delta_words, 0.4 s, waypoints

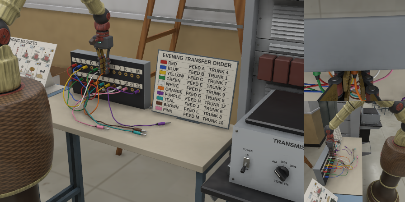R -243 620 2023, 1 100 2, 85 0 -52, 12. Base. Camera 803, 0 36 93, 100 1 0

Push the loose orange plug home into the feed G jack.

R near 2 tipaway 0 open 10 B500500500
